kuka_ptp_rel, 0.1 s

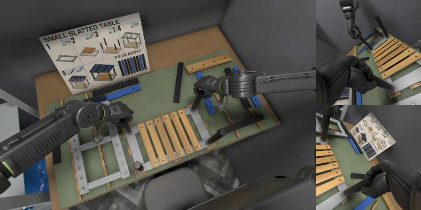R joints 94 64 -115 130 45 -48 58, 443 -179 199, -1 0 -100, 90 43 -1, 18, tips 12 23 104, 20 53 105, 5 54 105, -9 35 47, -18 35 43. L joints 103 53 -124 112 113 -34 -41, 443 139 199, 0 1 -100, -15 99 1, 17, tips 15 -23 104, 20 -53 105, 5 -54 105, -8 -34 48, -18 -35 43. Torso joints 853. Base. Camera 211 103 847, 35 -15 -92, -35 -94 2

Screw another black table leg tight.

R: PTP_REL {A1 -0.39, A2 -3.38, A3 0.36, A4 0.14, A5 -0.27, A6 -8.42, A7 11.02}
R: GRIP(2.4)
R: SET_index({index_x 0.5, index_y -1.1, index_z -0.8})
R: SET_ring({ring_x 0.2, ring_y 0.8, ring_z -0.9})
L: PTP_REL {A1 -1.78, A2 -2.47, A3 2.24, A4 -3.92, A5 2.61, A6 -7.14, A7 -9.86}
L: GRIP(2.6)
